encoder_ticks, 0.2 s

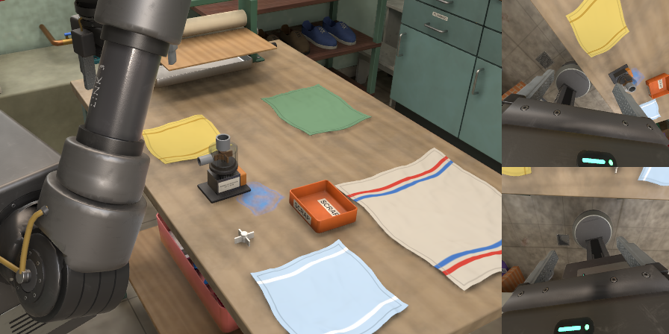R joints 153 1 -97 106 -57 57 -151, 315 30 309, 0 0 -100, 0 -100 0, 110. L joints 142 20 -126 92 -75 47 1, 521 223 261, 0 0 -100, 46 -89 0, 110. Torso joints 642. Camera -140 -759 736, 59 60 -54, 71 -70 1
3786,2055,941,3256,1398,2698,334,110,3661,2276,611,3098,1199,2585,2054,110,642

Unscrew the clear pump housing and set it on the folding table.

3786,2058,942,3259,1398,2697,335,110,3661,2272,613,3097,1198,2586,2057,110,642
